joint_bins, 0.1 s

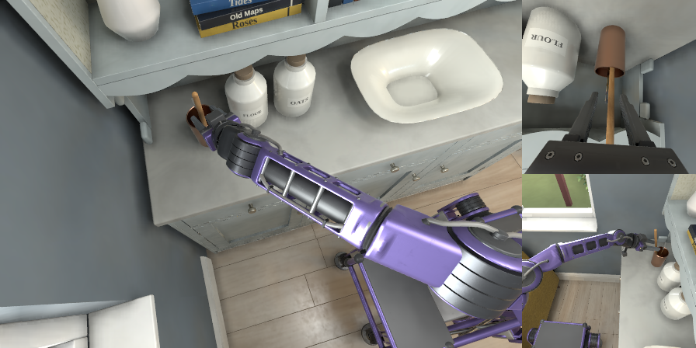R joints 10 67 -53 57 9 22 46, 643 -552 182, 29 -81 -51, 94 33 -1, 40. Torso joints 96. Camera 592 -130 743, -6 -38 -92, -96 27 -5

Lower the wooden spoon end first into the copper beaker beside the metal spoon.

116 119 124 145 126 125 128 129 128
